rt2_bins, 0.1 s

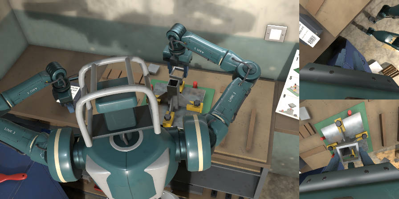R 470 -194 260, 0 0 -100, -46 -89 0, 57. L 367 268 221, 0 0 -100, -97 -24 0, 24. Base. Camera -547 -120 1280, 65 4 -76, -4 -99 -9

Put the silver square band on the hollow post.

0 126 134 123 127 128 137 144 128 128 128 128 128 128 200 128 128 128
